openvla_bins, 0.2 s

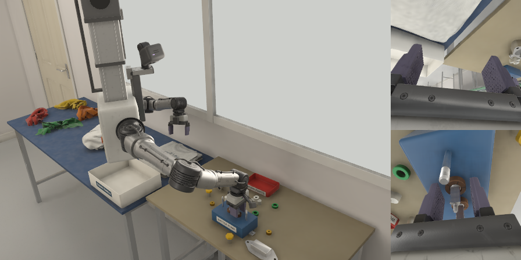R 192 366 1679, 6 89 45, -72 35 -60, 42. L -96 16 2185, 0 99 12, 91 5 -42, 94. Base. Camera 1173, -6 -89 -45

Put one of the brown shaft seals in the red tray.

128 134 131 127 128 127 53 128 128 128 128 128 128 255 128 128 128
